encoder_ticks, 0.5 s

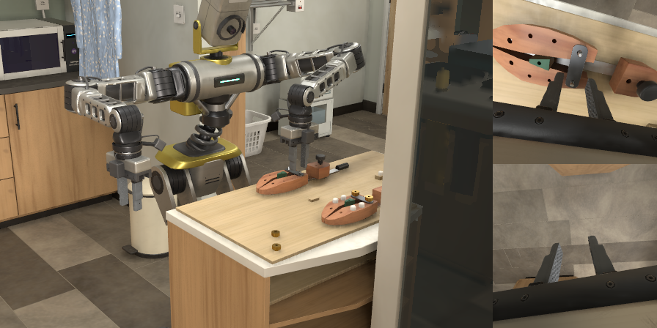R joints 111 76 -111 77 -85 90 -101, 424 -527 101, 0 0 -100, 98 19 0, 40. L joints 105 20 -107 102 -78 75 -100, 403 36 74, 0 -1 -100, -3 100 -1, 34. Torso joints 376. Base. Camera 1745 -1204 712, -74 58 -33, 61 79 1
3313,2914,782,2924,1081,3078,901,40,3244,2278,828,3210,1160,2906,907,34,376,0,0,2048

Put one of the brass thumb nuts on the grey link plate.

3313,2914,782,2924,1081,3077,901,40,3269,2279,861,3133,1204,2962,833,34,376,0,0,2048
